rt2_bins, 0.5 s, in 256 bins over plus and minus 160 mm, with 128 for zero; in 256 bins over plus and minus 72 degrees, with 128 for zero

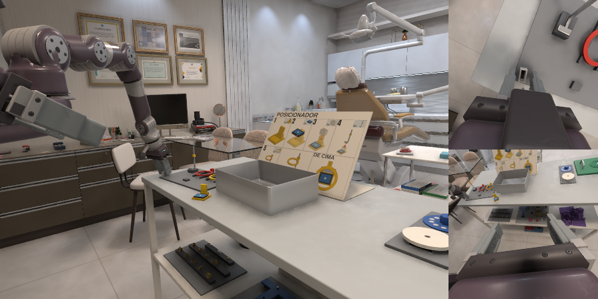R 336 -65 291, 40 77 -50, 87 -48 -4, 94. L 117 709 32, 14 32 -94, 90 -43 -1, 33. Base. Camera 597 -381 320, -19 97 -17, 98 18 -4

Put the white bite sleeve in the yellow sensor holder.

0 128 128 128 128 128 128 0 128 128 128 128 128 128 255 128 128 128
